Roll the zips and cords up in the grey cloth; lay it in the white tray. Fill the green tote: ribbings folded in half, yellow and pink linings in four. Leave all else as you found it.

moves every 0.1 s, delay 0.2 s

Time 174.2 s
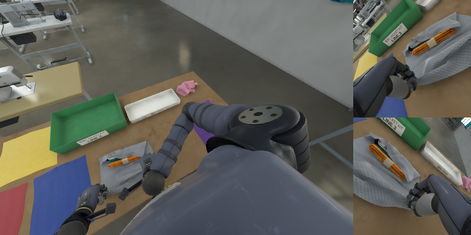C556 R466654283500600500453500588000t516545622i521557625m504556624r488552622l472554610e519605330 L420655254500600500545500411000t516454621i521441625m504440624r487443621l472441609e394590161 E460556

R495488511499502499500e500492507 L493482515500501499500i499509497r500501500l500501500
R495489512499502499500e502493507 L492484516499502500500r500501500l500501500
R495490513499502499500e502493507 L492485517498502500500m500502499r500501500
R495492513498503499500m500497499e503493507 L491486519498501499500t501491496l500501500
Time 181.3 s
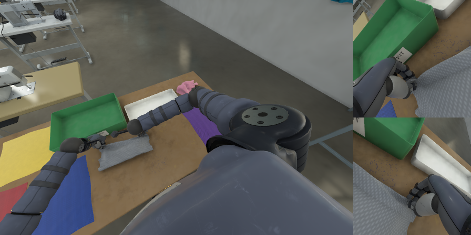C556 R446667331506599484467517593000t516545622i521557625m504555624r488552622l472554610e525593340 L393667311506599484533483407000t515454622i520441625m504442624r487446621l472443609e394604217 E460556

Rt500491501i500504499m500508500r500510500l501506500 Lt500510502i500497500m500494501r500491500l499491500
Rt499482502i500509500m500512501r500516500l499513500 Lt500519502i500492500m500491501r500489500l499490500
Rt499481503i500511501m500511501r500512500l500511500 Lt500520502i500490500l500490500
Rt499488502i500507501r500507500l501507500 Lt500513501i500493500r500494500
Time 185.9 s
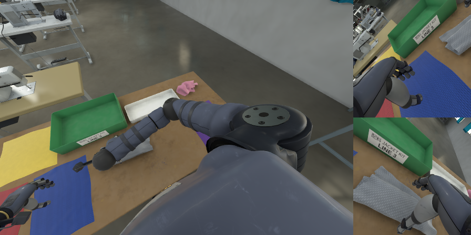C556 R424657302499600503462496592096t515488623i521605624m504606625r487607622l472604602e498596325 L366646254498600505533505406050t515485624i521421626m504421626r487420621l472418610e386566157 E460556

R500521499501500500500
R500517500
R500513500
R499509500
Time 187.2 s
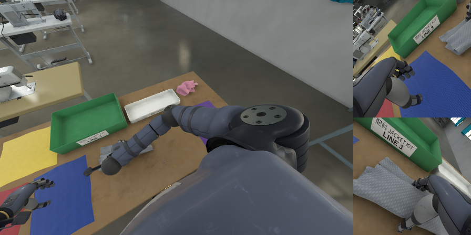C556 R424668302498600505462495592095t515492624i521600626m504603625r487603622l472602603e498601321 L366646254498600505533505406050t515485624i521421626m504421626r487420621l472418610e386566157 E460556

Rt500508501i500501499m500498500l500499501
Rt500511501i500497500m500497500
Rt500498499i500500499l500502499
R500500500499500500500t500497499i500499500m500499500r500497500l500497501
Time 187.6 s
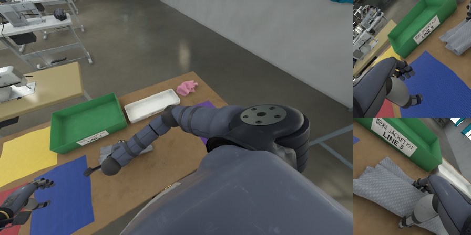C556 R424668302498600505462495592084t515501626i521599626m504601625r487598622l472599605e498601321 L366646254498600505533505406050t515485624i521421626m504421626r487420621l472418610e386566157 E460556

Rt500504500i500496501m500497500r500496500l500496502
R501501500499500500500t501516501i500490502m500495500r500496500
R501502500499500500500
R501502500t500497499i500500499m500495500r500497500l500499501
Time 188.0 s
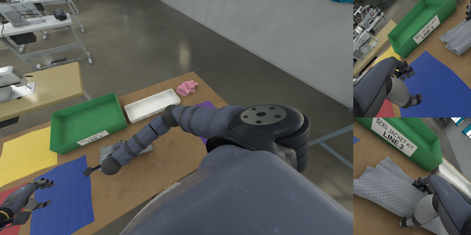C556 R423668302498600504462496592080t515502626i521596626m504598625r487595622l472595607e498601321 L366646254498600505533505406050t515485624i521421626m504421626r487420621l472418610e386566157 E460556

R500502500499500499500m500496500
Rt499495498i500500498m500495500r500495500l500496501
Rt500499499i500492499m500495500r500495500l500494502
Rm500495500r500495500l500494501
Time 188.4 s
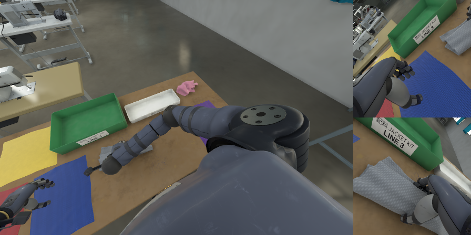C556 R424669301499600502462497592073t515504625i521593626m504591625r487592622l472593608e498601321 L366646254498600505533505406050t515485624i521421626m504421626r487420621l472418610e386566157 E460556

Rt500504500m500495500r500495500
Rm500499500r500494500l500496500
Rt500513499i500495500m500497499r500495500l500497500
Rt501520498i500490500m500495499r500495500l500497500
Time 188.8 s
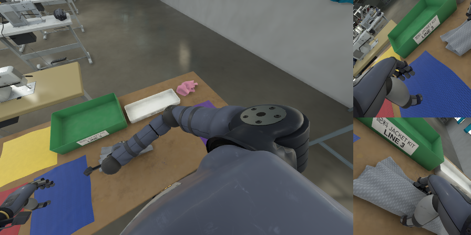C556 R424669301499600502462497592064t515507625i521585625m504586625r487586622l472587609e498601321 L366646254498600505533505406050t515485624i521421626m504421626r487420621l472418610e386566157 E460556

Rt501521497i500489499m500494499r500495500l500497500
Rt501521498i500488500m500494500r500494500l501496500
Rt500521497i500487499m500494500
Rt500522497r500497500l501496500
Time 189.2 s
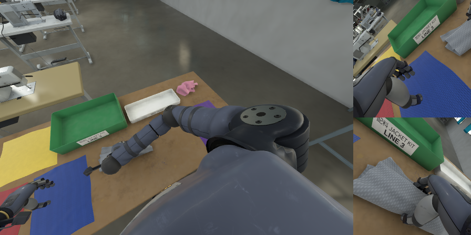C556 R424669301499600503462497592059t517510624i521584625m504584625r487584622l472584609e498601321 L366646254498600505533505406050t515485624i521421626m504421626r487420621l472418610e386566157 E460556

hold
Rm500494499r501497499
hold
hold
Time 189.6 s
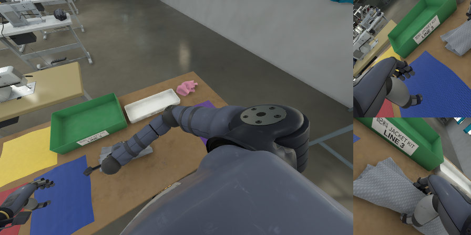C556 R424669301499600503462497592059t518510625i521584625m504583625r487583622l472582609e498601321 L366646254498600505533505406050t515485624i521421626m504421626r487420621l472418610e386566157 E460556

hold
hold
hold
hold
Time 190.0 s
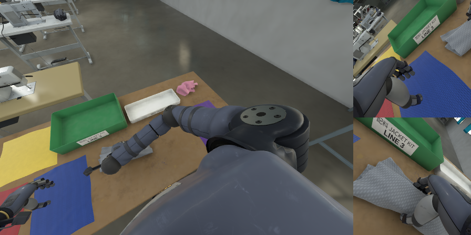C556 R424669301499600503462497592059t518510625i521584625m504583625r488582621l472582609e498601321 L366646254498600505533505406050t515485624i521421626m504421626r487420621l472418610e386566157 E460556

hold
hold
hold
hold
hold
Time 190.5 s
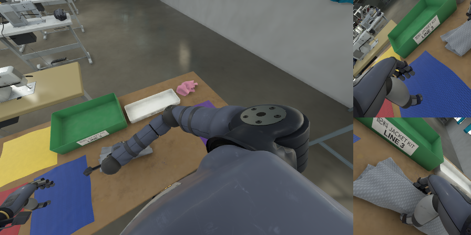C556 R424669301499600503462497592059t518510624i521583625m504583625r488582621l472582609e498601321 L366646254498600505533505406050t515485624i521421626m504421626r487420621l472418610e386566157 E460556

hold
hold
hold
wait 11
R500499501
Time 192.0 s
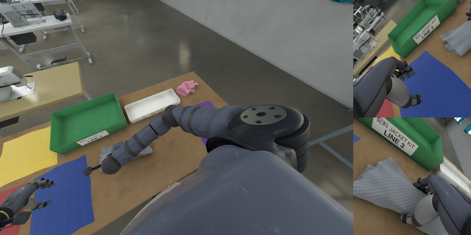C556 R424669301499600503462497592059t518510624i521583625m504583625r488582621l472582609e498601321 L366646254498600505533505406050t515485624i521421626m504421626r487420621l472418610e386566157 E460556

R500495501
R500490502i500488499
R501486503501500501500i500488499m500495500r500498500l500496500e499493507
R501482503t501517497i500488499m500494500l500496500e499491509
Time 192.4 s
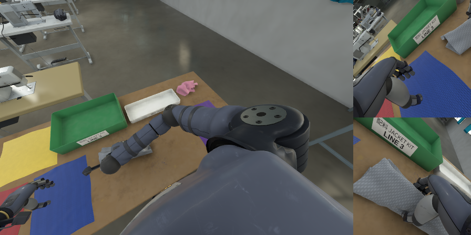C556 R424667301499600502462498592047t516518624i521580625m504580624r488580621l473580609e498600322 L366646254498600505533505406050t515485624i521421626m504421626r487420621l472418610e386566157 E460556

R501479504t500512498m500495500l500495500e500491509
R501477505502499501500t500508499m500496500l500495500e501491509
R503478506t499501500m500496500l500494500e502490510
R505479509502499501500t499498501i500498500m500498500l500495500
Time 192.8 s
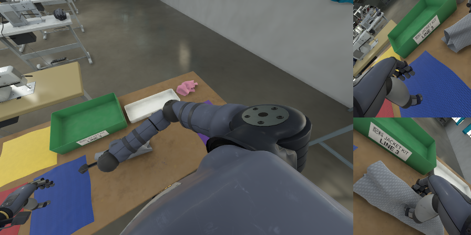C556 R424657303498600505461495592028t516530622i521571625m504574625r488579621l473574609e499596326 L366646254498600505533505406050t515485624i521421626m504421626r487420621l472418610e386566157 E460556

R506481512502498501500t499497501
R507485513502498500500t500497501m500499500l500498500
R507489513501498500500l500498500
R507492512t500496501i500501501
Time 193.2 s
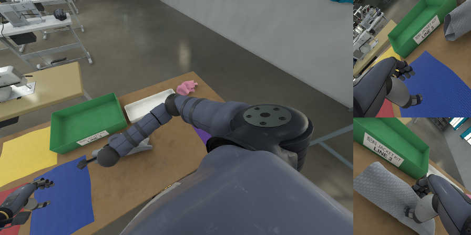C556 R426650308497600507459492591030t515526624i521570625m504572625r488579621l473570609e501592331 L366646254498600505533505406050t515485624i521421626m504421626r487420621l472418610e386566157 E460556

R506495510500499500500t500493501i500505501m500503501r500497501l500508500
R505497508501499500500t500492501i500507501m500505501r500499501l500510500
R503498505t500494500
Ri500503500l500504500
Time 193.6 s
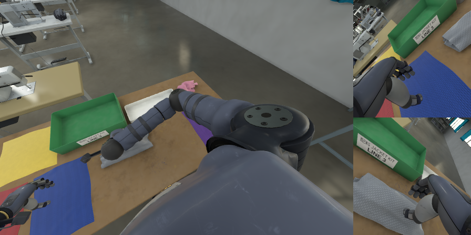C556 R429647312496600508457491590041t515519625i521575626m504575626r488577622l472577609e505590334 L366646254498600505533505406050t515485624i521421626m504421626r487420621l472418610e386566157 E460556

hold
hold
R498502497l500501500
R496504494499500499500t500491500i500509500m500509500r500509500l500509500
R494508491498500499500t500483500i500517500m500517500r500515500l501513499
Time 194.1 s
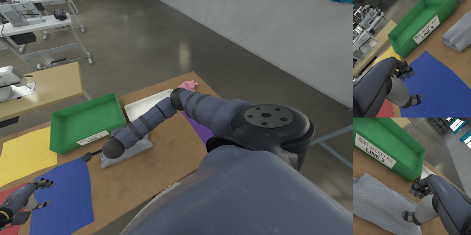C556 R429647313496600508457491590045t515517624i521577626m504577626r488578622l472579609e505591335 L366646254498600505533505406050t515485624i521421626m504421626r487420621l472418610e386566157 E460556

R492511490498500499500t500476500i500524500m500523500r500521500l500517496
R493514490498500500500t500481499i500516499m500519499r500516499l500513496
R495516491r500511499l500509496
R497516493499500500500i500502499r500506499
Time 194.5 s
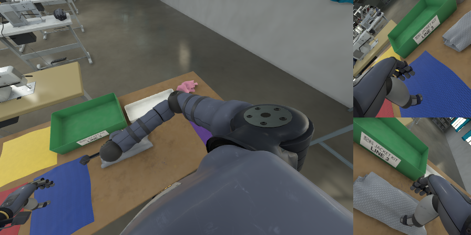C556 R426651309498600506457494590085t515497625i521598626m504596626r488595622l473594607e502593331 L366646254498600505533505406050t515485624i521421626m504421626r487420621l472418610e386566157 E460556

R499515495l500503498
R500511498
R500509499l500501500
R500507499l500501500e498500499
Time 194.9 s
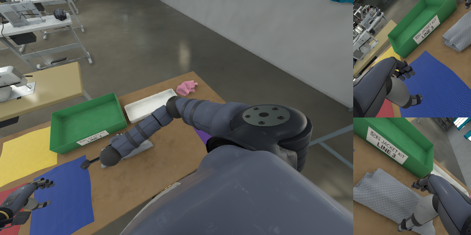C556 R425658306498600504457495590095t515491624i521598627m504603625r488604621l472602603e502596328 L366646254498600505533505406050t515485624i521421626m504421626r487420621l472418610e386566157 E460556

R500506499
R500505500
R501505500
R501503501
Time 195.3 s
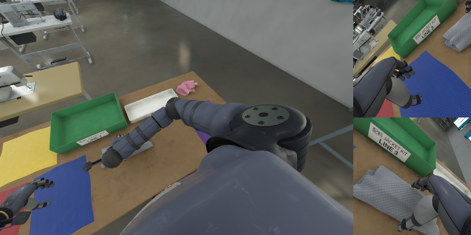C556 R425661306498600504457495590095t515491624i521598626m504603625r488604621l472603603e501597327 L366646254498600505533505406050t515485624i521421626m504421626r487420621l472418610e386566157 E460556

hold
R500500500
hold
R500500500
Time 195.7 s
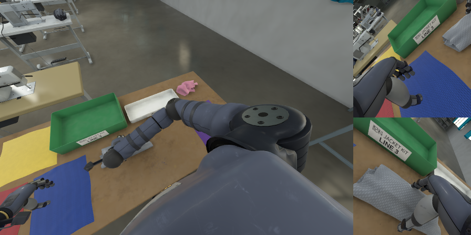C556 R425662306498600504457495590095t515491624i521598626m504603625r488604621l472603603e501597327 L366646254498600505533505406050t515485624i521421626m504421626r487420621l472418610e386566157 E460556

R500502500
R501505500
R501506500
R500506501
R500506501
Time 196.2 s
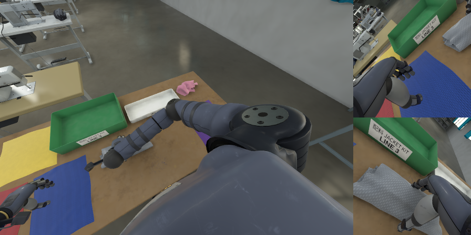C556 R425663306498600504457495590095t515491624i521598626m504603625r488604621l472603603e502598327 L366646254498600505533505406050t515485624i521421626m504421626r487420621l472418610e386566157 E460556

R500506501
R500506500
R500505500
R500505500
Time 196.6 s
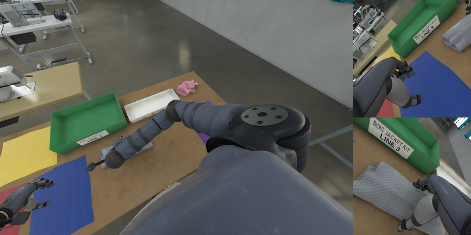C556 R425666306498600505457495590095t515491624i521598626m504603625r488604621l472603603e502599326 L366646254498600505533505406050t515485624i521421626m504421626r487420621l472418610e386566157 E460556

R500504500
R500503500
hold
hold
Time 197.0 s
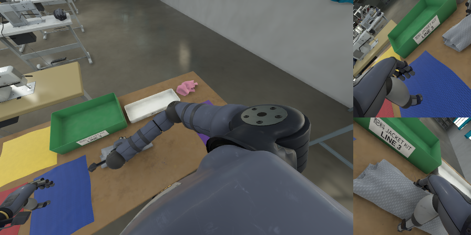C556 R425668306498600505457495590095t515491624i521598626m504603625r488604621l472603603e502600325 L366646254498600505533505406050t515485624i521421626m504421626r487420621l472418610e386566157 E460556

hold
R500500500t500504501m500498501r500494500l500496502
R500501501t500509502i500502500m500497501
Rt500505500i500501499m500494500
R499501502t500504500i500496499r500495500
R499501502499500499500t500502499i500498499m500496500
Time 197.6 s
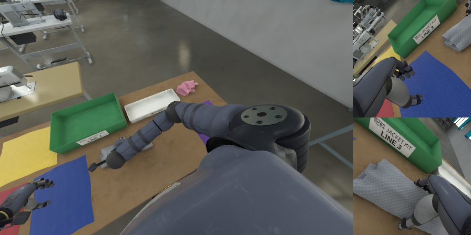C556 R425668306498600505457495590087t515497625i521599626m504600626r488598621l472599605e502600325 L366646254498600505533505406050t515485624i521421626m504421626r487420621l472418610e386566157 E460556

R499501502t500504500i500494499m500495500r500494500l500496502
R499501503499500499500t500505500i500496500m500495500r500495500l500494503
R498501503499500500500t500505500i500492500m500492500r500494500l500493503
R499501502499500500500t500505500i500494500m500495500r500494500l500491502
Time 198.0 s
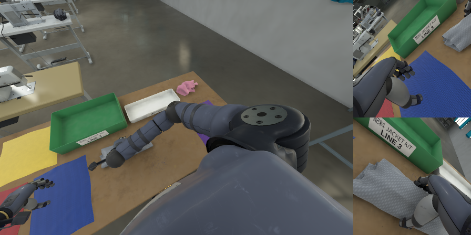C556 R424669307499600503457497590078t515501624i521593625m504594625r488592621l472596607e502599325 L366646254498600505533505406050t515485624i521421626m504421626r487420621l472418610e386566157 E460556

R500501501499500500500t500505500i500495500m500495500r500494500l500496501
R500501501t500505500i500495500m500495500r500495500l500493501
Rt500504500i500494500m500495500r500495500l500494500
Rt500504500m500495500r500495500
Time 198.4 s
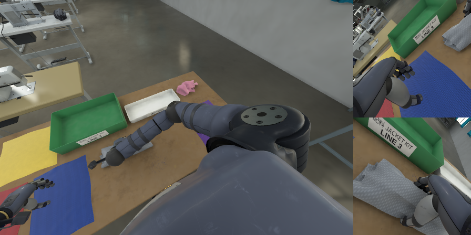C556 R424669308499600502457498590064t515507624i521586625m504586625r488585621l472586609e502599325 L366646254498600505533505406050t515485624i521421626m504421626r487420621l472418610e386566157 E460556

R500500500t500504500i500495500m500495500r500495500l500496500
Rt500505500i500495500m500495500r500495500l500495500
Ri500495500m500495500r500495500l500494500
R500500500t500501500i500495500m500495500r500495500
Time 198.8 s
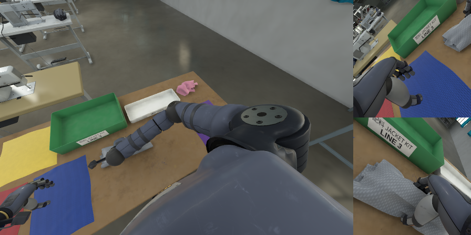C556 R424669308499600502457498590060t515507624i521583625m504582625r488580621l472579609e502599325 L366646254498600505533505406050t515485624i521421626m504421626r487420621l472418610e386566157 E460556

Rt500501500i500495500m500495500r500495500l500495500
Rt500501500i500495500m500495500r500495500l500495500
Ri500495500m500494500r500495500l500495500
Ri500495500m500494499r500495500l500495500
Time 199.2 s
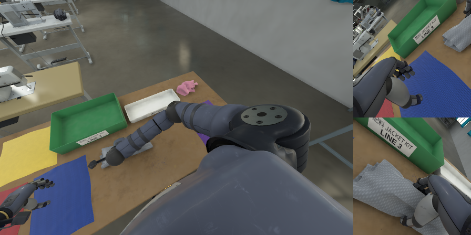C556 R424669308499600502457498590060t515504624i521580625m504579626r488577622l472574609e502599325 L366646254498600505533505406050t515485624i521421626m504421626r487420621l472418610e386566157 E460556

Rt500503500i500495500m500494499r500495500l500495500
Ri500495500m500494499r500495500l500495500
Rt499504501i500494500m500494500r500495500l500495500
Ri500494500r500494500l500495500
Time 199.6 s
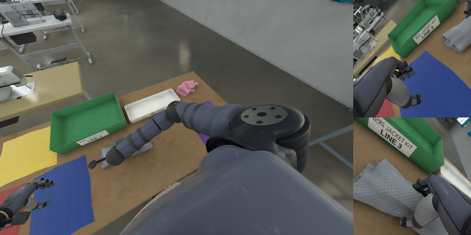C556 R424669308499600502457498590060t516501624i521576626m504575626r488572622l472567609e502599325 L366646254498600505533505406050t515485624i521421626m504421626r487420621l472418610e386566157 E460556

Rt499503500i500494499m500494499r500494500l500495500
Rt499503500i500493499m500493499r500494499l501494500
Rt499503500i500493499m500493499r500493499l501494500
Ri500499499r500493499l500494500
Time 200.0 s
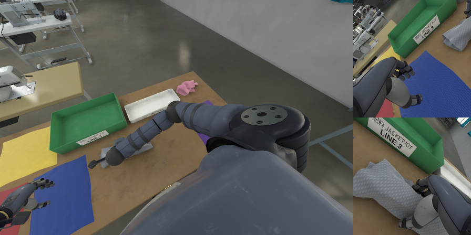C556 R424669308499600502457498590060t516498624i521574626m504571626r487568622l472563609e502599325 L366646254498600505533505406050t515485624i521421626m504421626r487420621l472418610e386566157 E460556

Rt498503500m500493499l500494500
R500501500500500500500m500493499r500494500l500494500
Ri500501500m500493499r500493499l501493499
Rt498505501m500497499r500500499l500498500
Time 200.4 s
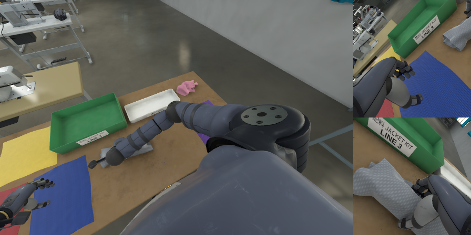C556 R424669308499600502457498590059t517496624i521572625m504568626r487564622l471558610e502599325 L366646254498600505533505406050t515485624i521421626m504421626r487420621l472418610e386566157 E460556

Rt498514501i500497500m501496498l501510499
Rt498522501i500492499m501494497
Rt499526501i500490499
Rt499525500i500491498m500491497
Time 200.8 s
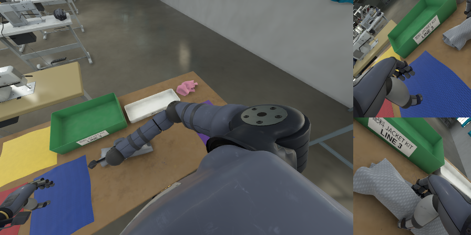C556 R424669308499600502457498590057t517498624i521572625m504568626r487565622l472563609e502599325 L366646254498600505533505406050t515485624i521421626m504421626r487420621l472418610e386566157 E460556

Rr501498500
Rl500499500
Rt499523499i499492498m500492498r501497500l500498500
Rt499521498i499490499m500493499r500494500l501494500
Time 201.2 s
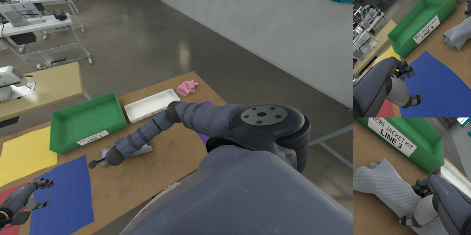C556 R424669308499600502457498590043t517506625i521568624m504561624r487565622l472567609e502599325 L366646254498600505533505406050t515485624i521421626m504421626r487420621l472418610e386566157 E460556

hold
Rt499522498i500488499m501493499r500493499l501498500
Rt499524497i500487497m501493498r500493499l501497499
Ri500486497r500493499
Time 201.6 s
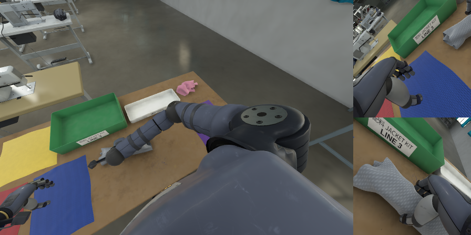C556 R424669308499600502457498590040t518507625i520568625m504557624r487561623l471565610e502599325 L366646254498600505533505406050t515485624i521421626m504421626r487420621l472418610e386566157 E460556

Rt499525497m500494499r501495498l501498499
Rr501495498
Ri500487497m500495499r501495498l501499500
Rt499526497i500487497m500494498r500497499l501499500
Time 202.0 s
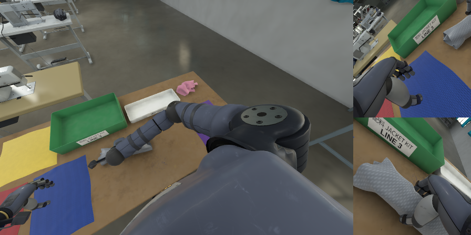C556 R424669308499600502457498590037t518508624i521565625m504554624r488558622l471565609e502599325 L366646254498600505533505406050t515485624i521421626m504421626r487420621l472418610e386566157 E460556

Rt499525496i500487497m500494498
Ri500487497m500495499l501499500
Rm500495499r500499500
Rt500518498i499491498m500496499
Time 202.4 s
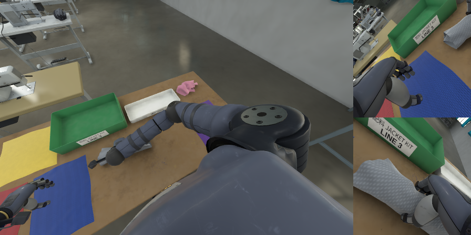C556 R424669308499600501457498590028t515512624i521560625m504550624r488555621l472565609e502599325 L366646254498600505533505406050t515485624i521421626m504421626r487420621l472418610e386566157 E460556

Rt500513499i499493499m500497500r500501500l500499500
Rt500514499r500501500
Rm501496500
Rm501496499
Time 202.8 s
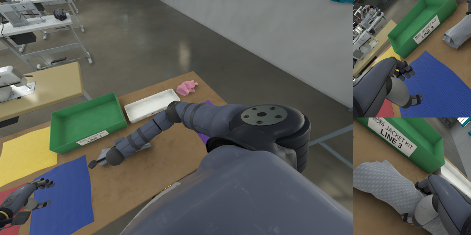C556 R424669308499600501457498590029t515511624i521561625m504550625r488555621l472565609e502599325 L366646254498600505533505406050t515485624i521421626m504421626r487420621l472418610e386566157 E460556

Ri500491498
Rt500516499
hold
hold
hold
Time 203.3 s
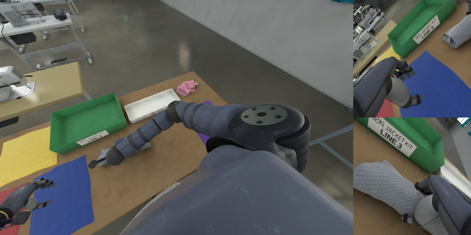C556 R424669308499600501457498590030t515510624i522560626m504549626r488556621l472564609e502599325 L366646254498600505533505406050t515485624i521421626m504421626r487420621l472418610e386566157 E460556

hold
hold
hold
hold
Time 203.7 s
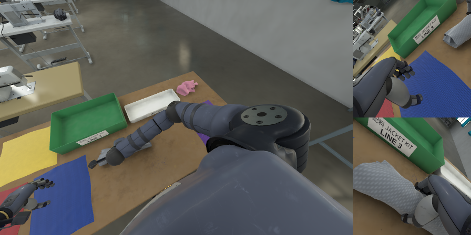C556 R424669308499600502457498590029t515510624i522559626m504549626r488556621l473564609e502599325 L366646254498600505533505406050t515485624i521421626m504421626r487420621l472418610e386566157 E460556

hold
hold
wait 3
R497497506
R495495511e498493505
